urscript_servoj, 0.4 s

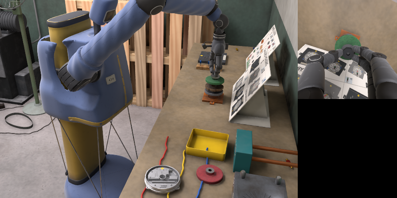R joints 136 -1 -110 93 -67 44 66, 652 214 165, 0 0 -100, -48 87 0, 25, tips 0 -24 176, 15 23 178, -15 23 177. Torso joints 455. Base. Camera 1079 -1311 820, -42 77 -47, 88 48 -1
servoj([2.3664, -0.0144, -1.9139, 1.6219, -1.1727, 0.7753, 1.1480])
rq_move(214)
set_thumb([0.000, -0.024, 0.176])
set_index([0.015, 0.023, 0.178])
set_middle([-0.015, 0.023, 0.177])
set_torso([0.455])
set_base([0.000, 0.000, 0.0000])

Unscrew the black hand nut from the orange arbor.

servoj([2.4309, -0.0325, -1.9997, 1.6374, -1.0400, 0.8204, 0.4627])
rq_move(239)
set_thumb([0.000, -0.006, 0.169])
set_index([0.015, 0.010, 0.174])
set_middle([-0.015, 0.010, 0.173])
set_base([0.000, 0.000, 0.0001])
